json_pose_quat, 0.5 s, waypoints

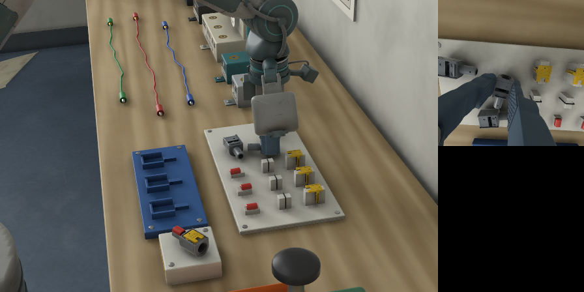R 589 235 31, 0 0 -100, -3 -100 0, 26. Base. Camera 525 -846 681, -2 86 -51, 100 0 -5
{"arm": {"position": [0.589, 0.235, 0.031], "rotation": [0.001, 1.000, -0.015, 0.002], "gripper": 0.026}, "base": [0.000, 0.000, 0.000]}

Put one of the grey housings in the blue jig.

{"arm": {"position": [0.588, 0.235, 0.047], "rotation": [-0.001, 1.000, -0.021, 0.002], "gripper": 0.000}}
